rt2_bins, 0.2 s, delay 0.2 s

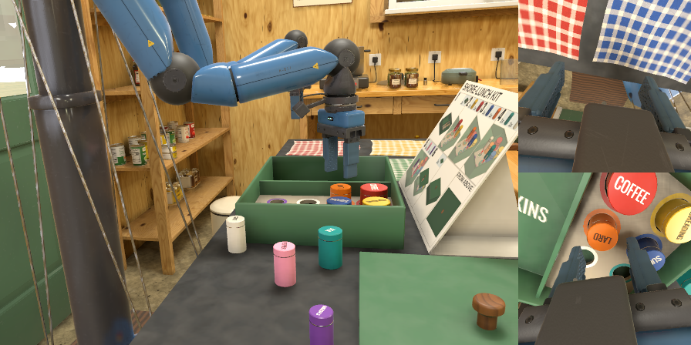R 535 -63 113, 0 0 -100, 64 -77 0, 53. L 387 468 156, 0 0 -100, 0 -100 0, 94. Base. Camera 550 -953 357, -20 94 -27, 98 19 -5

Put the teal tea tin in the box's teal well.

0 126 100 129 128 128 136 111 128 128 128 128 128 128 0 128 128 128
